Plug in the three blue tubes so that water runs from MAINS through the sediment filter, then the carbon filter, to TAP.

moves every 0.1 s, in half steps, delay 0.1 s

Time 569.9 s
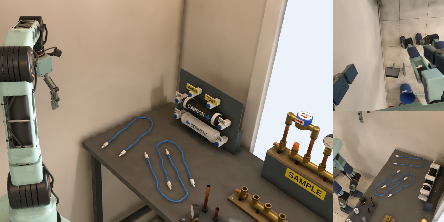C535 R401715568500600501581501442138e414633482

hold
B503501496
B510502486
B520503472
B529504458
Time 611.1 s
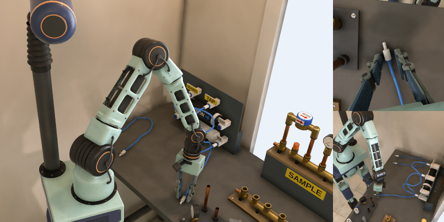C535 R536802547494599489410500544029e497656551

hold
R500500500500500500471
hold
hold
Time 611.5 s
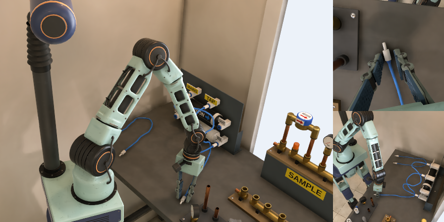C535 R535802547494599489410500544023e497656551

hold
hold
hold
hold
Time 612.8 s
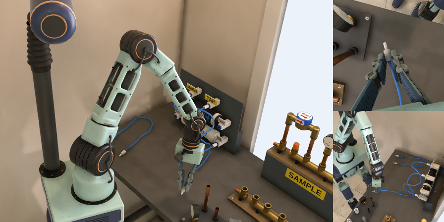C535 R534785545497599489404500527012e487647544

R484430477496434501500
R485428476496434501500
R485428476497434500500
R485430479497434500500
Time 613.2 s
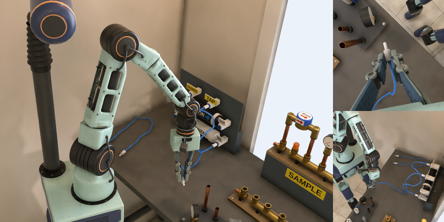C535 R531769540504599486403501477012e474637529

R486432480497432500500
R487434485496434501500
R492440494497434500500
R495448504498434501500
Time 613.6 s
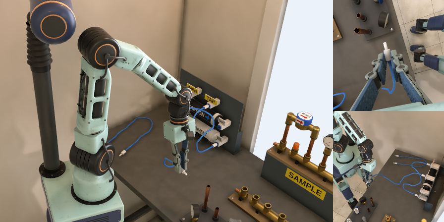C535 R528754536512599488426501433012e463632509

R500458516498434501500
R505468527500434500500
R510478543500434500500
R515486552500436500500
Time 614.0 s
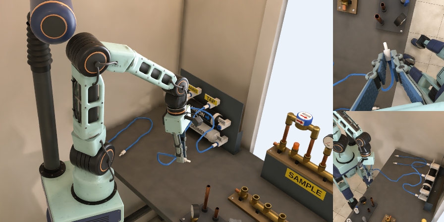C535 R529745542517599496474500404012e457632499

R515494555500442500500
R516500550502454499500
R511502535502468499500
R508500522500480500500
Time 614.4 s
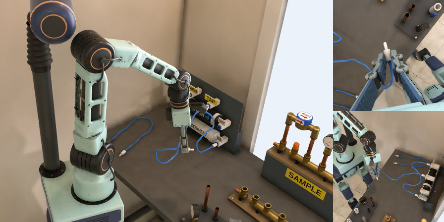C535 R532745552518598501507500400012e459632503

R502500509
hold
hold
R512508514502492499500
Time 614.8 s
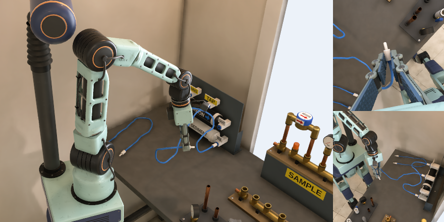C535 R532745553517598502513500401012e460632505

R529516531500484500500
R545524551500478500500
R556532563501472502500
R562536568502468499500
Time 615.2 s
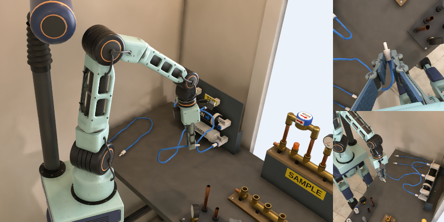C535 R539749562516599504526500403012e465632515

R566538572502466499500e552530592
R566538575502466499500
R566536575502466499500
R564536577502466499500
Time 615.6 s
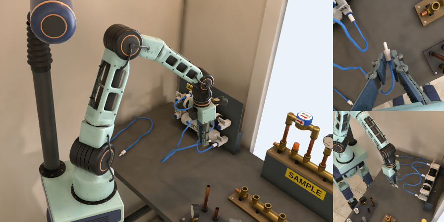C535 R553757578514599508549500413012e476639535

R555536581502468499500
R531530581503476497500
R509520579503484497500
R489508564502492499500
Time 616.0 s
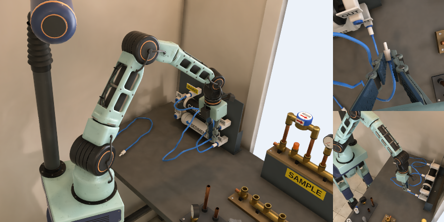C535 R562765597513599511567500426012e489651550

R480504551502496499500
R478504536
R484500524
R493498514
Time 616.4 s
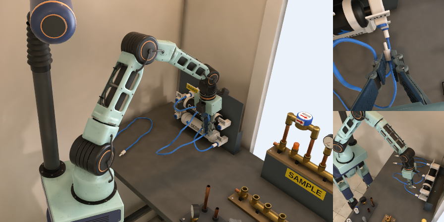C535 R558766605513598512568500427012e488652553

hold
hold
hold
R499500498
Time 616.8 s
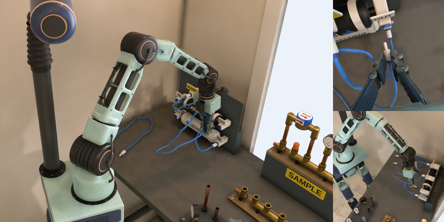C535 R558766606513598512568500427012e488652553

R506502500
R519502505
R529502507
R529502510
R523500512
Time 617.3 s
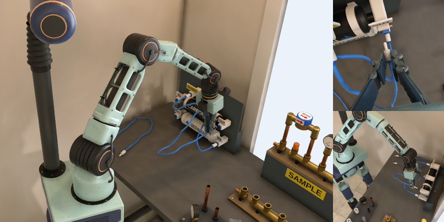C535 R562766607513598512568500427012e490654554

R516500513
R514498514
R517498514503500497500
R521498516505500496500
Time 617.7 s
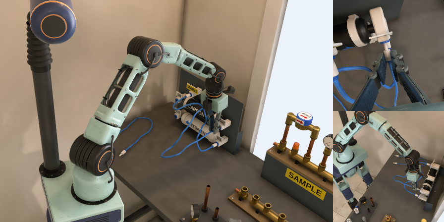C535 R566766610513598512568500427012e493657556

R525496521506500495500
R532496525505500493500
R533494527508500491500
R537494529
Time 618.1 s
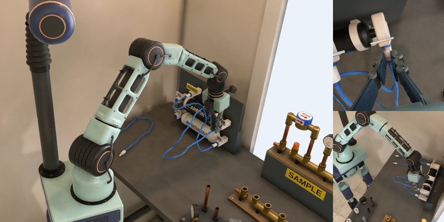C535 R567766611512598512568500427012e495659557

hold
hold
R529492522
hold
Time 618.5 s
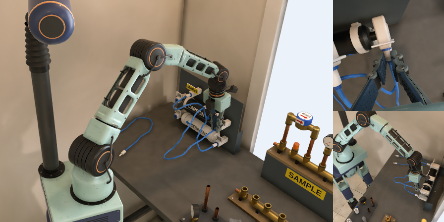C535 R568766612513598513568501427012e495660557

hold
R521494516505500493500
R511496509502500496500
R503498503500500497500e488498505
R496500498498500501500e491498505
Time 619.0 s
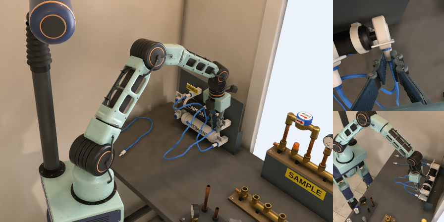C535 R568766612513598513568501427012e495659557

R495500497
hold
hold
R499498498500500500500
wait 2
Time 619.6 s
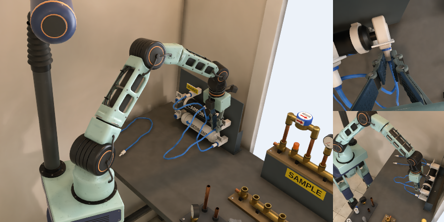C535 R568766612513598512568500427012e494659558

hold
R500500500
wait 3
R500500500500500500518
hold
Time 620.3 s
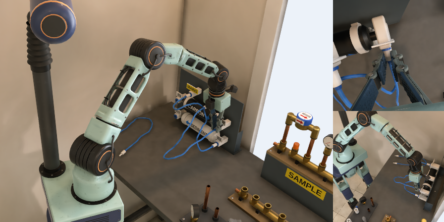C535 R568766612513598512568500427012e494659558

hold
hold
hold
R492488494498500501500
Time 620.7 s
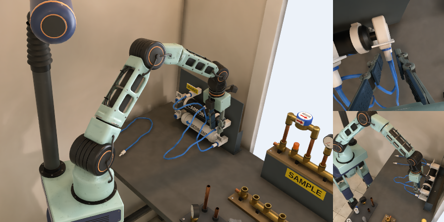C535 R568766612513598512568500427030e494659558

R480470483498498501500
R463458471500486500500
R445456463500468500500
R431468459498452501500
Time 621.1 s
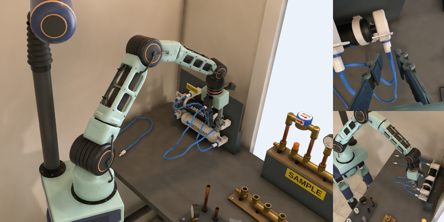C535 R562759608512598513574500432030e489651551

R426484458498440501500
R426492458498434501500
R426494458498432501500
R424494459500432503500
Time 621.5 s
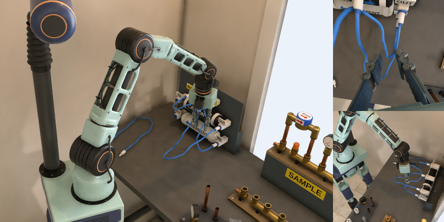C535 R548756599507598516594499466030e484643540

R424496459500430503500
R423494458498430501500
R423494458498432501500
R424494459500432503500
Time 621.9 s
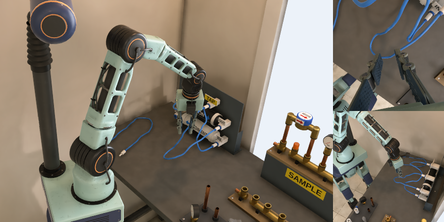C535 R532755590498599517598499517030e478637529

R425496461500432503500
R428498467498432501500
R431502474498432501500
R433506486498432501500
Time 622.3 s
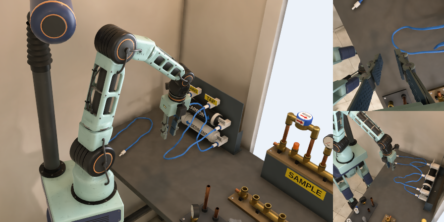C535 R515754581490599513577499564030e472634521

R435512494500432503500
R437516506500432503500
R443522516500434500500
R446528529500432500500
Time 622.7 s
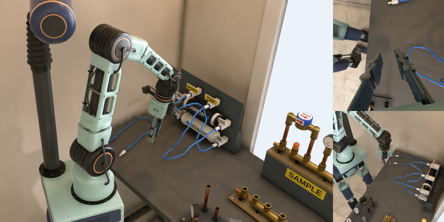C535 R501756580484599506535500594030e469634520

R450532540498430501500
R454538551498434501500e522520560
R456544560501434502500e522526570
R457546570501434502500
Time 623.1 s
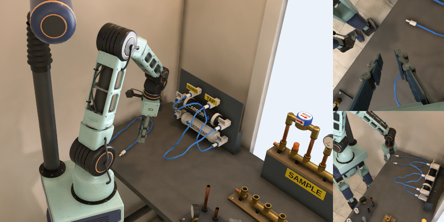C535 R490763588483599497484501599030e473637530

R459548576501432502500
R462552576501434502500
R461554578503434500500
R465558564502444499500
